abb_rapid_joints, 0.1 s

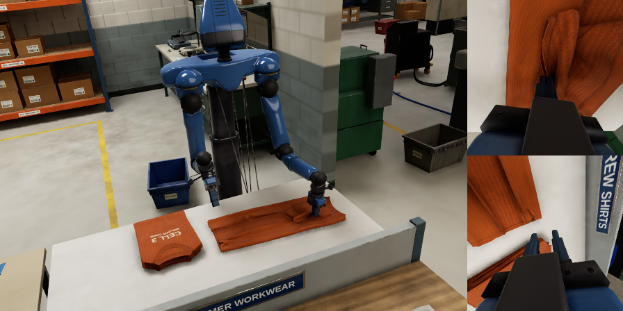R joints 7 -9 136 4 -92 -92, 465 -246 1004, 57 0 -82, 82 -6 57, 29. L joints 4 20 76 0 -102 -94, 534 253 835, -11 0 -99, -99 -2 11, 2. Torso joints 727. Base. Camera 1969 -611 2022, -85 27 -45, 34 94 -8
T_ROB_R: MoveAbsJ [6.7,-8.7,135.6,3.8,-92.1,-91.8], vmax, fine, tool0;
T_ROB_R: g_MoveTo 28.7;
T_ROB_L: MoveAbsJ [4.4,20.1,75.7,-0.5,-101.9,-93.6], vmax, fine, tool0;
T_ROB_L: g_MoveTo 2.0;
Set_torso [726.6];
Set_base [0.0,0.0,0.0];

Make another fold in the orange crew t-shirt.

T_ROB_L: MoveAbsJ [4.5,16.8,83.0,-0.3,-102.4,-93.2], vmax, fine, tool0;
T_ROB_L: g_MoveTo 0.7;
